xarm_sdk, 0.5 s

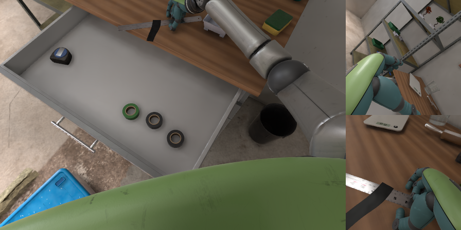R 718 -140 893, 3 47 -88, 100 -6 -1, 27, tips 16 18 106, 16 76 108, 6 44 75, -10 40 66, -21 39 60. L 506 377 1144, 59 -80 -4, -80 -59 -1, 96, tips 15 12 123, 21 -106 124, 4 -106 125, -13 -107 122, -28 -104 102. Camera 107 -14 1427, 39 -9 -92, -23 -97 0
right.set_servo_cartesian([717.8, -140.4, 893.5, -179.7, -28.3, 86.1])
right.set_gripper_position(240)
right.move_thumb(16.1, 17.9, 106.3)
right.move_index(16.1, 76.2, 107.7)
right.move_middle(6.1, 43.8, 74.6)
right.move_ring(-10.1, 40.3, 65.9)
right.move_little(-21.4, 39.0, 59.5)
left.set_servo_cartesian([506.5, 376.9, 1143.8, -170.3, -87.8, -63.2])
left.set_gripper_position(850)
left.move_thumb(15.0, 11.9, 123.1)
left.move_index(21.1, -105.6, 124.2)
left.move_middle(4.0, -106.2, 125.3)
left.move_ring(-12.6, -106.9, 121.5)
left.move_little(-28.2, -104.4, 102.2)

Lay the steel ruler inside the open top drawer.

right.set_servo_cartesian([717.2, -140.2, 885.3, -179.7, -28.3, 86.1])
right.set_gripper_position(201)
right.move_thumb(16.3, 21.4, 106.2)
right.move_index(16.2, 71.9, 107.2)
right.move_middle(6.1, 43.8, 74.7)
right.move_ring(-10.1, 40.3, 65.8)
right.move_little(-21.5, 39.1, 59.4)
